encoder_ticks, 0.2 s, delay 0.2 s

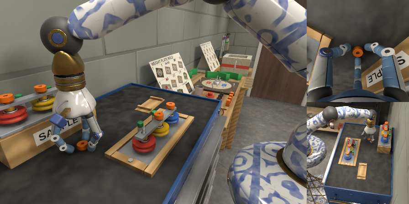R joints 2 47 39 79 -31 64 37, 567 203 17, -1 1 -100, 100 7 -1, 39, tips 0 -28 146, 24 13 147, -23 14 146. Torso joints 574. Base. Camera 236 433 295, 44 -80 -41, -87 -49 1
2073,2588,2497,2950,1697,2781,2471,39,0,-28,146,24,13,147,-23,14,146,574,0,0,2048

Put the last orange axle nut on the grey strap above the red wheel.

2073,2588,2497,2950,1697,2781,2471,27,0,-21,146,18,11,147,-18,11,146,574,0,0,2048
